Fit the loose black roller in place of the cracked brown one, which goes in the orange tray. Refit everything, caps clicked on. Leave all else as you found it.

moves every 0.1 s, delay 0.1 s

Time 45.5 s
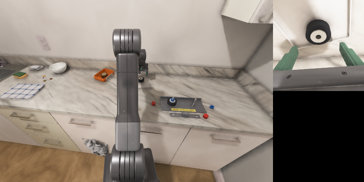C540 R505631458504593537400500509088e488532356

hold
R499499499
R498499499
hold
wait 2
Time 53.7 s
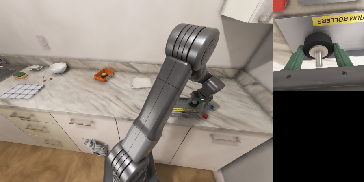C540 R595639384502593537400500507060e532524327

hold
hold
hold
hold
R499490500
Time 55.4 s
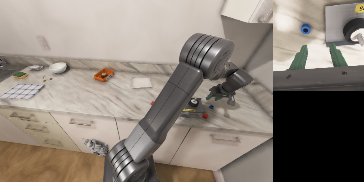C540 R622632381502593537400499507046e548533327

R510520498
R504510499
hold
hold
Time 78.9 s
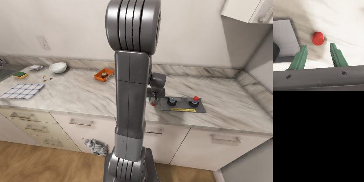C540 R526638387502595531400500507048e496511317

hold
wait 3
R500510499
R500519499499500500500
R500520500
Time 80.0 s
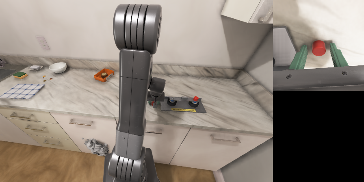C540 R527646388502595530400500507048e498514325

R500500499500500500460
R500500499500500500460
R500500499500500500460
hold
R499499499500500500473
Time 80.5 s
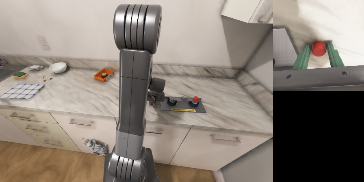C540 R527646387502595530400500507027e498514325

hold
hold
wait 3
R500492500
R502483500
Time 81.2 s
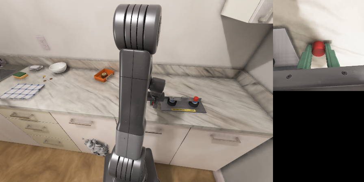C540 R527645387502595530400500507027e498513323

R510472499
R520464498
R533463498
R542468499
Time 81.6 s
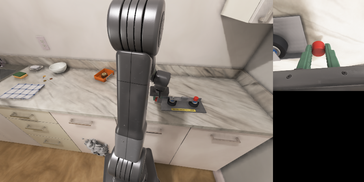C540 R535631387502595530400500507027e498510314

R548474499
R548480498
R538492498
R525501499
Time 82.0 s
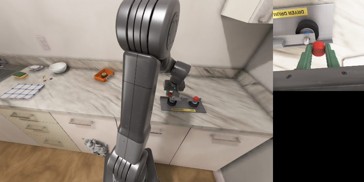C540 R555623387502595530400500507027e504511314

R512503500
R503501499
hold
hold
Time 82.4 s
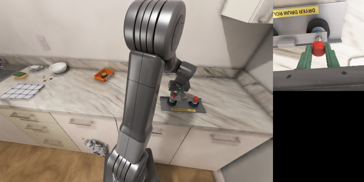C540 R558624387502595530400500507027e506511315

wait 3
R498499499
hold
hold
R499500500
hold
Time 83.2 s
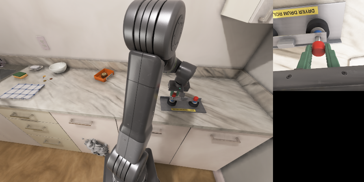C540 R558624387502595530400500507027e506511315

R499501500
R499504499
R499506499
R500507499
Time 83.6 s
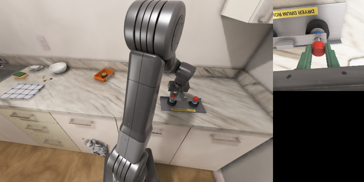C540 R558626387502595530400500507027e506512316

R500508500
R499511500
R499509499
R499504499
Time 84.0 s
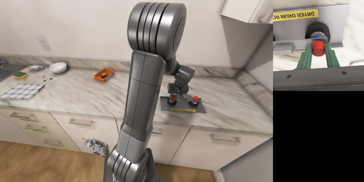C540 R558630387502595530400500507027e508513318

hold
R499500499
hold
R499501499
R499504499
R499507499
R499510499
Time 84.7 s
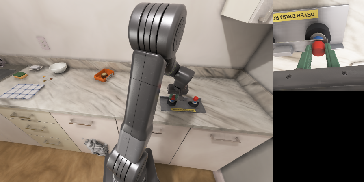C540 R558630387502595531400500507027e508513319

R499511499
hold
hold
R499505499
R499501499
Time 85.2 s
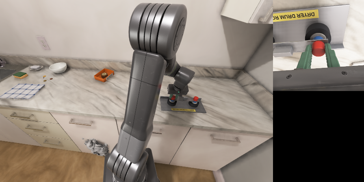C540 R558630387502595531400500507027e508513319

R499499499
R499498499
R499497499
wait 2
R499498499
R499499499500500500517
R499500499
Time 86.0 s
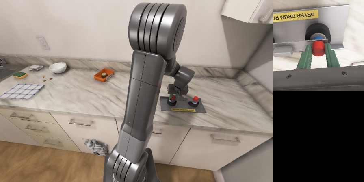C540 R558630387502595530400500507027e508513319

hold
hold
hold
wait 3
R499491499
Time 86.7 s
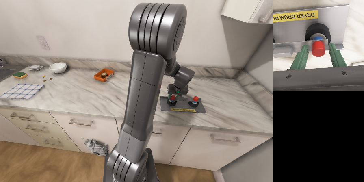C540 R558630387502595530400500507044e508513319

R499482498
R498474492
R498469485500500500526
R498464478
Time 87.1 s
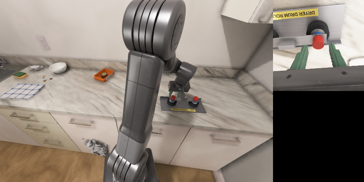C540 R558620383502595530400500507044e504510311

R497462474
R497470476
R498481482
R499491491
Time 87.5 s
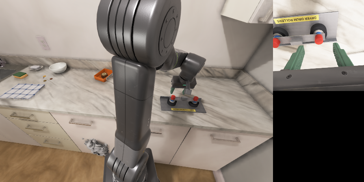C540 R557607373502595531400500507070e497507299

R499497497
hold
hold
hold
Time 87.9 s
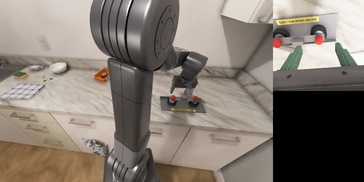C540 R557606373502595530400500507070e497507298

hold
hold
hold
hold
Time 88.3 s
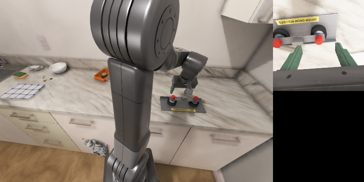C540 R557606373502595530400500507070e497507298

hold
hold
hold
hold
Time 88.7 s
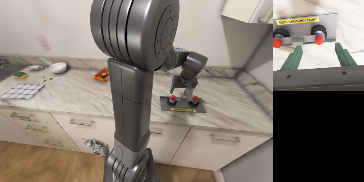C540 R557606373502595530400500507070e497507298

done
